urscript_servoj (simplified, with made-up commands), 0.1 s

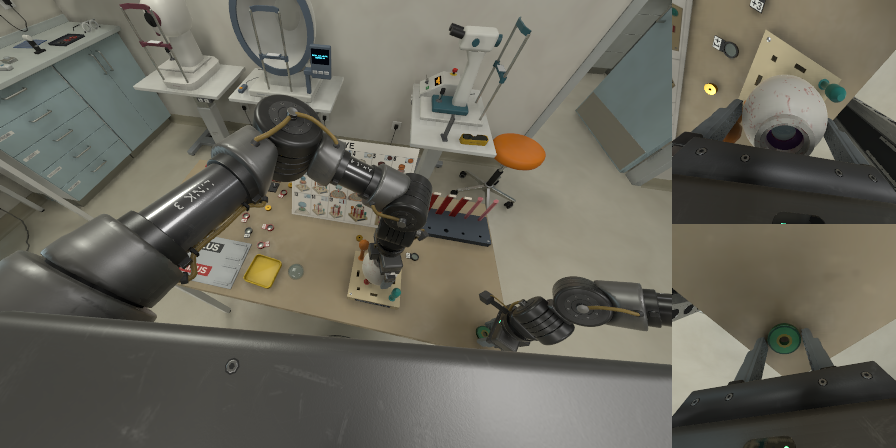R joints 64 71 -123 123 -40 -35 75, 239 -422 866, 0 0 -100, 80 -59 0, 49. L joints 87 -19 -114 87 -67 -2 115, 380 -105 978, 1 0 -100, -99 -15 -1, 110. Torso joints 898. Base. Camera 120 4 1581, 54 4 -84, 7 -100 0
right: servoj([1.1103, 1.2312, -2.1453, 2.1390, -0.7031, -0.6144, 1.3027])
right: rq_move(142)
left: servoj([1.5251, -0.3390, -1.9857, 1.5270, -1.1705, -0.0316, 2.0155])
left: rq_move(0)
set_torso([0.898])
set_base([0.000, 0.000, 0.0000])

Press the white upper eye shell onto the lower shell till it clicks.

right: servoj([1.1092, 1.2320, -2.1454, 2.1391, -0.7008, -0.6150, 1.3004])
right: rq_move(164)
left: servoj([1.5270, -0.3411, -1.9845, 1.5251, -1.1736, -0.0261, 2.0155])
set_base([0.000, 0.000, -0.0001])
